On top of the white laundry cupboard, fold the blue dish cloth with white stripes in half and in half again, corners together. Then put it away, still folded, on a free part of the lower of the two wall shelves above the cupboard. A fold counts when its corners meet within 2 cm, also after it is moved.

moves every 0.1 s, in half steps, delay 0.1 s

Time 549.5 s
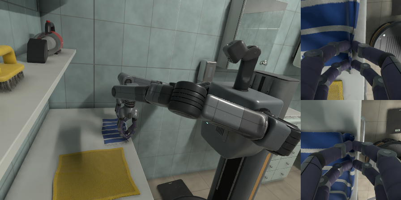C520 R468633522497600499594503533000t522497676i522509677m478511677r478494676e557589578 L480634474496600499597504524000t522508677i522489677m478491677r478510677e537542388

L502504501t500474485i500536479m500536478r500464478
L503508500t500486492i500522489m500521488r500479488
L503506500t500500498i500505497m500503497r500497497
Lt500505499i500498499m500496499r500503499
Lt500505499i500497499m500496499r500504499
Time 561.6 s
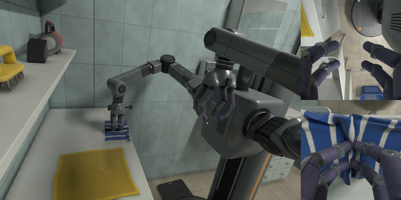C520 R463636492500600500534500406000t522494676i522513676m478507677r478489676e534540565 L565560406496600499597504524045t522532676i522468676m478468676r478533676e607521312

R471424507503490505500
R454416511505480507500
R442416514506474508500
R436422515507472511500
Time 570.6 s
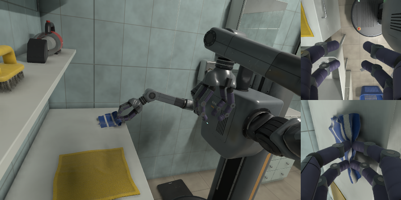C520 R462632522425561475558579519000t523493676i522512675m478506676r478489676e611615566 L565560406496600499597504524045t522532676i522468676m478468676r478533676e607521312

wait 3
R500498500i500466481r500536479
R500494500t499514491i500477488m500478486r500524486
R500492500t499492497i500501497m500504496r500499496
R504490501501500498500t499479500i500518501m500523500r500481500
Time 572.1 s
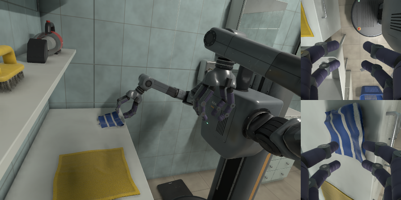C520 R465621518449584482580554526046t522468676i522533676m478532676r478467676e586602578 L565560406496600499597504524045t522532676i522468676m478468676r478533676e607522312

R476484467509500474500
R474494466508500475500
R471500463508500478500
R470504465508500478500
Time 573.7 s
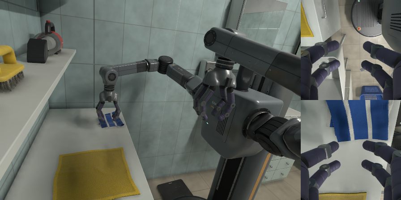C520 R449621496500600501595500532045t522468676i522533676m478532676r478467676e530542562 L566560406496600499597504524045t522532676i522468676m478468676r478533676e607522312

R503532505497486500500
R506562508497474500500
R505562507500480500500
R500544503500490500500
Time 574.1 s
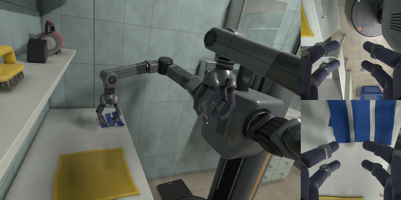C520 R449628496500600500591500541045t522468676i522533676m478532676r478467676e530544563 L566560406496600499597504524045t522532676i522468676m478468676r478533676e607522312

R500534500
R500530500
R500518500
hold
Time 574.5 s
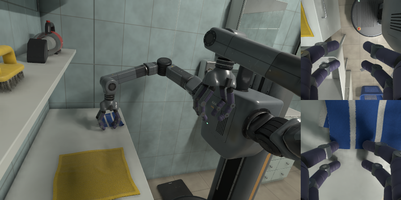C520 R449636497500600500589500545045t522468676i522533676m478532676r478467676e528545563 L565560406496600499597504524045t522532676i522468676m478468676r478533676e607522312

Ri500499501
hold
Rt500504500i500497501m500496500r500504500
Rt500505500i500496500m500495500
Rt500505500i500496500r500504500
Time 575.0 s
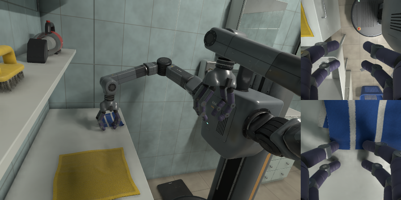C520 R449636497500600500589500545045t522468676i522533676m478532676r478467676e528545562 L566560406496600499597504524045t522532676i522468676m478468676r478533676e607522312

Rt500505500i500496500m500495500r500504500
Rt500505500m500495500r500504500
Rt500505500i500496500r500504500
Rt500505500m500495500r500504500
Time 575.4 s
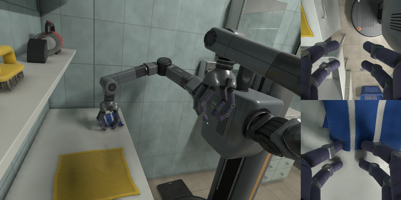C520 R449636497500600500589500545034t522476676i522529675m478525676r478473676e528545562 L566560406496600499597504524045t522532676i522468676m478468676r478533676e607522312

Rt500505500m500496500r500504500
Rt500505500i500497501m500496500r500504500
Rt500504500i500502501m500495500r500504500
Rt500504500r500504500
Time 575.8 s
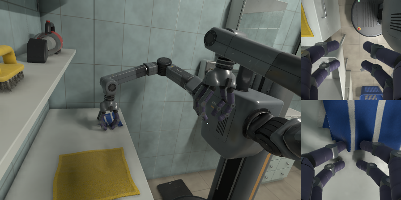C520 R449636497500600500589500545025t522482676i522527675m478520676r478478676e528545562 L566560406496600499597504524045t522532676i522468676m478468676r478533676e607522312

Rt500504500m500495500r500504500
Rt500504500m500495500r500504500
Rt500504500m500495500r500504500
Rt500504500m500495500r500504500
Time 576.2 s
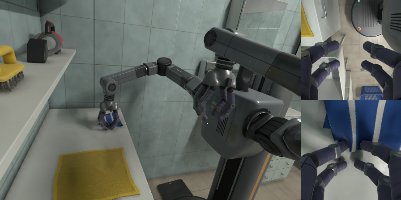C520 R449636497500600500589500545021t522487676i522527675m478515676r478483676e528545562 L566560406496600499597504524045t522532676i522468676m478468676r478533676e607522312

Rt500504500m500495500r500504500
Rt500504500m500495500r500504500
Rt500504500m500495500r500504500
Rt500504500m500495500r500504500
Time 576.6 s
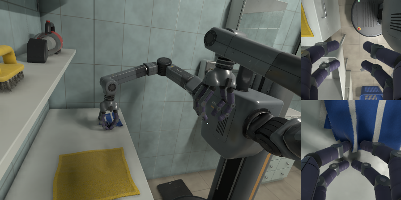C520 R449636497500600500589500545016t522492676i522527675m478509676r478487676e528545562 L566560406496600499597504524045t522532676i522468676m478468676r478533676e607522312

Rt500504500m500495500r500504500
Rt500504500m500495500r500505500
Rr500506500
Rr500507499
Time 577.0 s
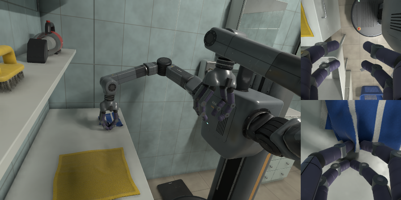C520 R449636497500600500589500545011t522497676i522528675m478506677r478489677e528545563 L566560406496600499597504524045t522532676i522468676m478468676r478533676e607522312

Rr500508499
R502506501t500504498i500494498m500490495r500510495
Rt500513493i500480494m500476487r500523488
Rt500521488i500468487m500464478r500535479
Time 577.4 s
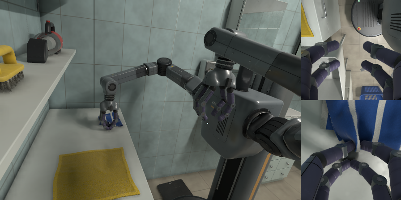C520 R449636497500600499589500545005t522501675i522525675m478505677r478491677e529545563 L566560406496600499597504524045t522532676i522468676m478468676r478533676e607522312

Rt500520488i500469487m500462476r500538477
Rt500519488i500470487m500462476r500537477
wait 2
R500484500
R500466500
R499456502500502500500
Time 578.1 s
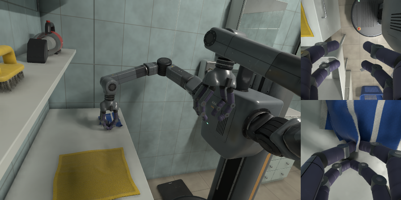C520 R449635497500600499589500545000t522503673i522522674m478504677r478492677e529545563 L565560406496600499597504524045t522532676i522468676m478468676r478533676e607522312

R500454503499506502500
R501442506499514504500
R498432509499522504500
R498428512496528505500
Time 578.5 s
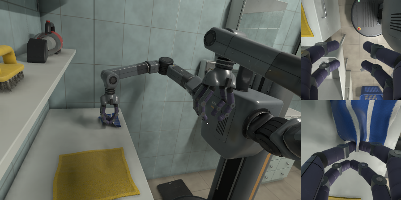C520 R449624497498600499592502540000t522503673i522522674m478504677r478492677e532543565 L565560406496600499597504524045t522532676i522468676m478468676r478533676e607522312

R497428513496530505500e518504515
R497428513496532505500
R497430513496532505500
R497428510495532506500
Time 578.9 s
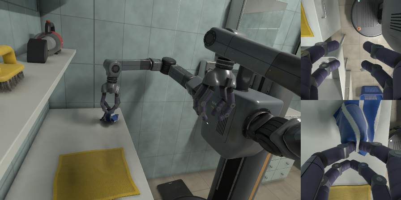C520 R448608500494600496598507518000t522503673i522522674m478504677r478492677e536543568 L565560406496600499597504524045t522532676i522468676m478468676r478533676e607521312

R497428510496532507500
R497428513498532506500
R497428513496532505500
R495430509493534505500
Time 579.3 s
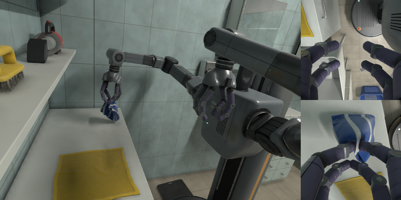C520 R447593503487599495599512493000t522503673i522522674m478504677r478492677e539542570 L565560406496600499597504524045t522532676i522468676m478468676r478533676e607521312

R495434509492534504500
R495438509490534502500e501494498
R494438508490534502500
R494440508490534502500
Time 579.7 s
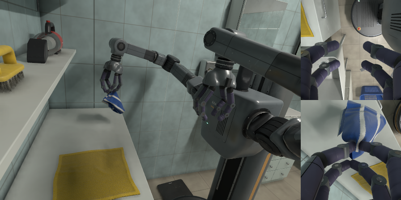C520 R446577505483598493593514467000t522503673i522522674m478504677r478492677e541539570 L565560406496600499597504524045t522532676i522468676m478468676r478533676e607521312

R495436506490534502500
R495438506490534502500
R495438506490534502500
R495438509490534502500
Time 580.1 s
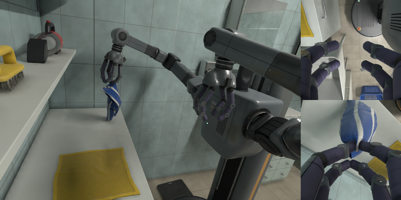C520 R445565506479597490583512445000t522503673i522522674m478504677r478492677e541536569 L565560406496600499597504524045t522532676i522468676m478468676r478533676e607521312

R494438508490534502500
R495438506490534502500
R495438506491534505500e499482492
R495438506491534505500e499484492
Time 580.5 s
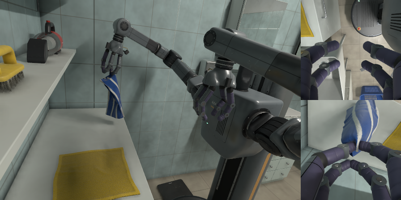C520 R443550508474596489563508422000t522503673i522522674m478504677r478492677e542530567 L565560406496600499597504524045t522532676i522468676m478468676r478533676e607521312

R495440509490534502500
R494440508490534502500
R495442506490532502500
R499464502495520503500
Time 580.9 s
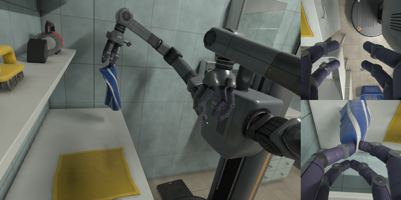C520 R442536510469594489540502408000t522503673i522522674m478504677r478492677e542525564 L565560406496600499597504524045t522532676i522468676m478468676r478533676e607521312

R500488500499506502500
hold
hold
hold
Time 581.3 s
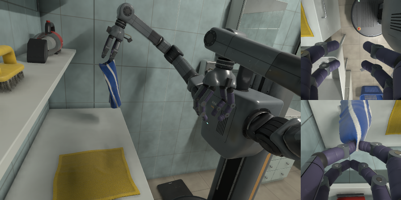C520 R441531510467594489532500405000t522503673i522522674m478504677r478492677e542523563 L565560406496600499597504524045t522532676i522468676m478468676r478533676e607521312

hold
hold
hold
hold
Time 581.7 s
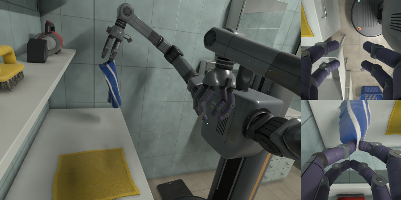C520 R441532510467594489532500405000t522503673i522522674m478504677r478492677e542523563 L565560406496600499597504524045t522532676i522468676m478468676r478533676e607521312

hold
hold
hold
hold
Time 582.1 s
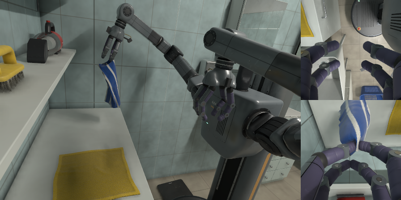C520 R441532510467594489532500405000t522503673i522522674m478504677r478492677e542523563 L565560406496600499597504524045t522532676i522468676m478468676r478533676e607521312

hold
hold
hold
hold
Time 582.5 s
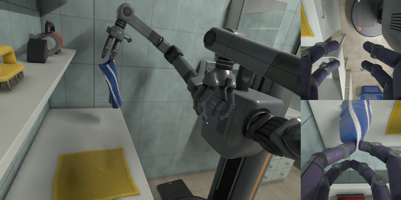C520 R441532510467594489532500405000t522503673i522522674m478504677r478492677e542523563 L565560406496600499597504524045t522532676i522468676m478468676r478533676e607521312

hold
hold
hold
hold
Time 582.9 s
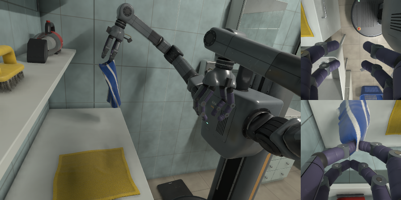C520 R441532510467594489532500405000t522503673i522522674m478504677r478492677e542523563 L565560406496600499597504524045t522532676i522468676m478468676r478533676e607521312

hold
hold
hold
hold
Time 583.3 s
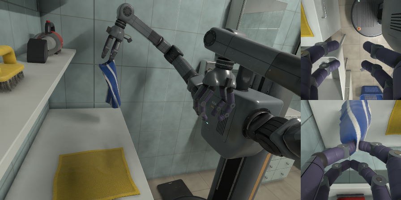C520 R441532510467594489532500405000t522503673i522522674m478504677r478492677e542523563 L565560406496600499597504524045t522532676i522468676m478468676r478533676e607521312

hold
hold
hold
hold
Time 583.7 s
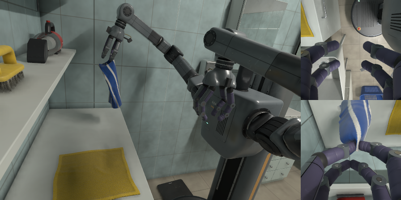C520 R441532510467594489532500405000t522503673i522522674m478504677r478492677e542523563 L565560406496600499597504524045t522532676i522468676m478468676r478533676e607521312

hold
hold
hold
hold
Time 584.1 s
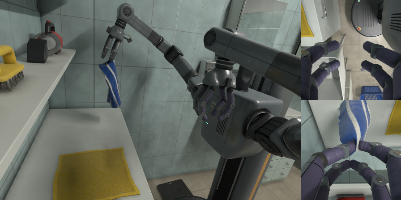C520 R441532510467594489532500405000t522503673i522522674m478504677r478492677e542523563 L565560406496600499597504524045t522532676i522468676m478468676r478533676e607521312

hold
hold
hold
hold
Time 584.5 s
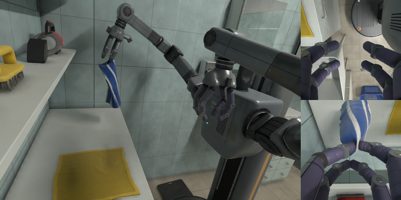C520 R441532510467594489532500405000t522503673i522522674m478504677r478492677e542523563 L565560406496600499597504524045t522532676i522468676m478468676r478533676e607521312

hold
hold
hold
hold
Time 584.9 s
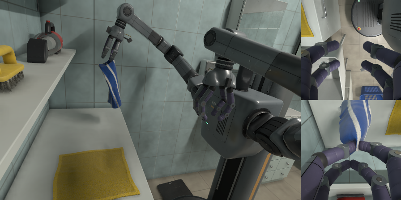C520 R441532510467594489532500405000t522503673i522522674m478504677r478492677e542523563 L565560406496600499597504524045t522532676i522468676m478468676r478533676e607521312

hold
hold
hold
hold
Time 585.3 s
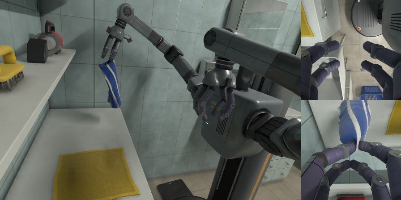C520 R441532510467594489532500405000t522503673i522522674m478504677r478492677e542523563 L565560406496600499597504524045t522532676i522468676m478468676r478533676e607521312

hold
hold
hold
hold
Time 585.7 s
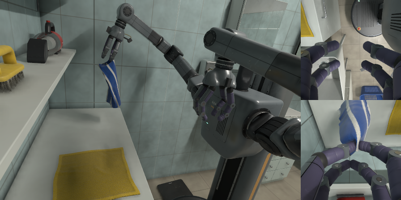C520 R441532510467594489532500405000t522503673i522522674m478504677r478492677e542523563 L565560406496600499597504524045t522532676i522468676m478468676r478533676e607521312

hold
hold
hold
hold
